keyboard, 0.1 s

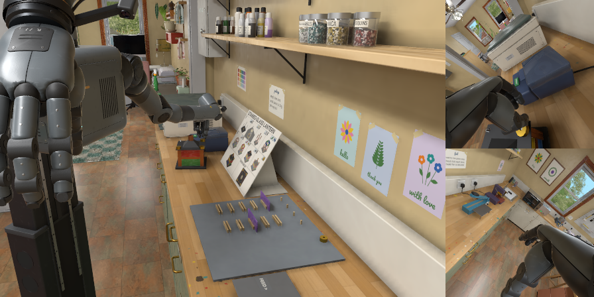R -161 129 334, -1 100 0, 19 0 -98, 96, tips 17 -13 122, 29 106 123, 6 107 125, -18 107 121. L -102 535 1771, 0 100 1, 44 0 -90, 21, tips 19 -30 122, 25 -68 124, 6 -68 125, -13 -40 66. Base. Camera 660, 0 32 95, 100 0 0

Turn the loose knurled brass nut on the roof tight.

L> a1 s5 z5 thumb -1 2 0 B 0 0 -0.1
